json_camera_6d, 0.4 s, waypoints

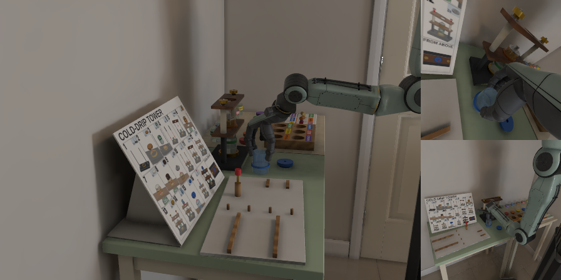R 164 43 1381, 1 95 30, -59 -24 77, 48, tips 20 20 149, 31 87 150, 8 88 150, -13 48 80. Base. Camera 529, -1 -95 -30
{"arm": {"position": [0.164, 0.043, 1.381], "rotation": [-0.810, 0.186, -0.556, -0.586, -0.238, 0.774], "gripper": 0.048, "thumb": [0.020, 0.020, 0.149], "index": [0.031, 0.087, 0.150], "middle": [0.008, 0.088, 0.150], "ring": [-0.013, 0.048, 0.080]}, "base": [0.000, 0.000, 0.000]}

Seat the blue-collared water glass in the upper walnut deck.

{"arm": {"position": [0.164, 0.043, 1.381], "rotation": [-0.810, 0.186, -0.556, -0.586, -0.238, 0.774], "gripper": 0.030, "thumb": [0.021, 0.038, 0.146], "index": [0.030, 0.080, 0.149], "middle": [0.008, 0.079, 0.148], "ring": [-0.013, 0.048, 0.074]}, "base": [0.000, 0.000, 0.000]}
